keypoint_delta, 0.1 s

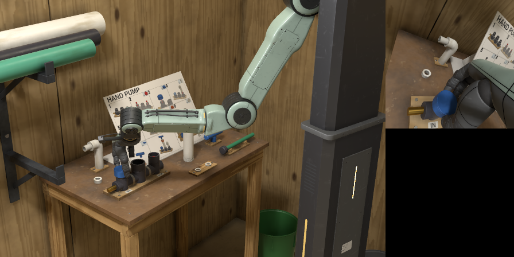R -245 934 1809, 0 100 1, -28 -1 96, 40, tips 11 25 148, 32 86 150, 8 83 149, -14 51 68. Base. Camera 1801, 0 40 92, 100 0 0

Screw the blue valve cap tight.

R496499499495501513504501485t517521496i497488497m499493498r500499500 B500500500
